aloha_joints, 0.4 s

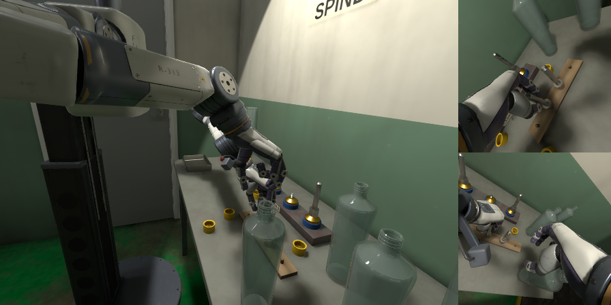R joints 2 82 -18 131 44 -59 53, 439 -340 961, 0 0 -100, 100 0 0, 43, tips 15 18 124, 24 76 125, 6 76 125, -10 40 66, -21 39 59. L joints 56 -8 -94 72 19 -66 73, 498 -206 812, 4 -2 -100, -93 36 -4, 11, tips 15 -31 124, 24 -56 126, 7 -57 126, -10 -40 67, -21 -39 60. Torso joints 749. Base. Camera 304 -748 1166, 15 94 -30, 99 -15 4
[0.976, -0.135, -1.634, 1.257, 0.340, -1.148, 1.279, 0.11, 0.015, -0.031, 0.124, 0.024, -0.056, 0.126, 0.007, -0.057, 0.126, -0.010, -0.040, 0.067, -0.021, -0.039, 0.060, 0.042, 1.431, -0.316, 2.292, 0.776, -1.022, 0.931, 0.45, 0.015, 0.018, 0.124, 0.024, 0.076, 0.125, 0.006, 0.076, 0.125, -0.010, 0.040, 0.066, -0.021, 0.039, 0.059, 0.749, 0.000, 0.000, 0.000]

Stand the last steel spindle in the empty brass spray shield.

[1.007, -0.116, -1.604, 1.328, 0.367, -1.207, 1.264, 0.00, 0.016, -0.043, 0.121, 0.023, -0.051, 0.124, 0.006, -0.052, 0.123, -0.010, -0.040, 0.064, -0.020, -0.039, 0.057, 0.041, 1.432, -0.316, 2.294, 0.775, -1.022, 0.933, 0.45, 0.015, 0.017, 0.124, 0.024, 0.076, 0.125, 0.006, 0.076, 0.125, -0.010, 0.040, 0.066, -0.021, 0.039, 0.059, 0.749, 0.000, 0.000, -0.001]
